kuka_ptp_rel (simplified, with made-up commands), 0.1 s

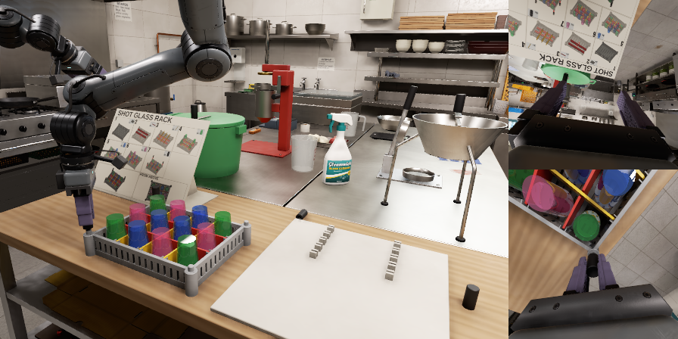R joints 45 -9 -119 86 -67 -43 58, 123 78 945, 1 0 -100, -76 -65 0, 21. L joints -29 56 -2 138 -13 -53 66, 423 309 1216, 77 0 -64, 0 100 0, 94. Torso joints 715. Base. Camera -406 -550 1307, 88 36 -31, 38 -92 3

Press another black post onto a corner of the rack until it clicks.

R: PTP_REL {A1 -0.21, A2 -0.06, A3 -0.35, A4 -0.74, A5 0.88, A6 0.12, A7 -0.80}
R: GRIP(0.4)
